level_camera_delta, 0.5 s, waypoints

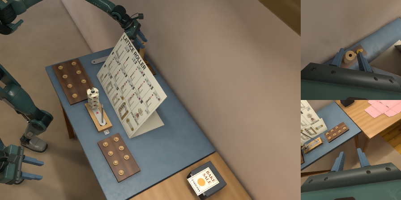R -259 914 328, 70 71 9, 13 0 -99, 39. L 96 985 1087, 69 71 -18, -26 0 -97, 43. Base. Camera 1131, 11 81 58, 99 -13 0

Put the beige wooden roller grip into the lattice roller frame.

R500500500 L500593501500500500500 B500500500
